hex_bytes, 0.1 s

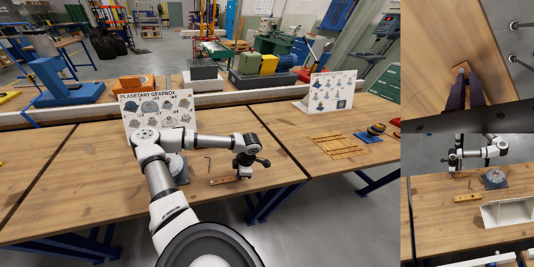R 187 583 332, 1 100 -1, -6 0 -100, 9. Base. Camera 607, 0 68 73, 100 0 0

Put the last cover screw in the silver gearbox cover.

8008007AD800800800FFF800800800
